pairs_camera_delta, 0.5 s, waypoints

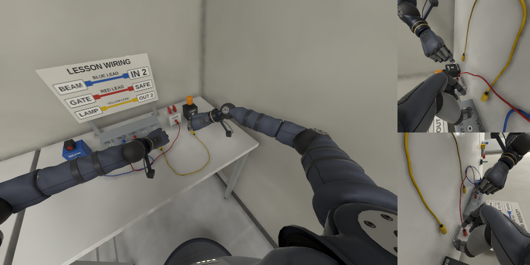R -31 -34 726, -41 3 91, -84 38 -39, 17, tips 15 25 125, 15 69 125, 6 43 74, -10 40 66, -21 39 60. L -197 42 648, -40 4 91, -84 39 -39, 17, tips 15 -24 124, 15 -69 125, 6 -43 74, -10 -41 66, -21 -39 60. Base. Camera 552, 0 -71 -71

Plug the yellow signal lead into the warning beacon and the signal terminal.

R: position x=+0 y=+33 z=+35 rotation rx=+0.0 ry=-0.3 rz=-0.4 grip=+1 thumb thumb_x=+0 thumb_y=+0 thumb_z=+0 index index_x=+0 index_y=+0 index_z=+0 middle middle_x=+0 middle_y=+0 middle_z=+0 ring ring_x=+0 ring_y=+0 ring_z=-1 little little_x=+0 little_y=+0 little_z=+0 | L: position x=-2 y=+34 z=+36 rotation rx=+0.5 ry=-0.3 rz=+0.3 grip=-1 thumb thumb_x=+0 thumb_y=+0 thumb_z=+0 index index_x=+1 index_y=+0 index_z=+0 middle middle_x=+0 middle_y=+1 middle_z=-1 ring ring_x=+0 ring_y=+0 ring_z=+0 little little_x=+0 little_y=+0 little_z=+0 | base forward=+0 left=+0 turn_left=+0.0
